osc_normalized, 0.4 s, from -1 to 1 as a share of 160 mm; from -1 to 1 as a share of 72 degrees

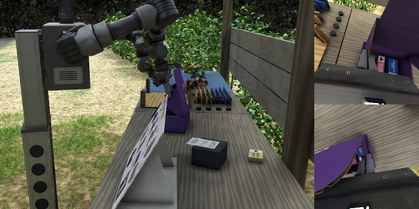R 501 -114 191, 24 -11 -96, -48 -87 -2, 2. L 586 90 162, 70 -29 -65, -37 -93 2, 2. Base. Camera 68 -1573 562, 24 93 -27, 97 -25 1

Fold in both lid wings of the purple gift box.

[0.153, -0.080, -0.140, -0.090, -0.165, 0.023, 1.00, 0.201, -0.081, -0.153, -0.077, -0.172, -0.020, 0.99, 0.000, 0.000, 0.000]
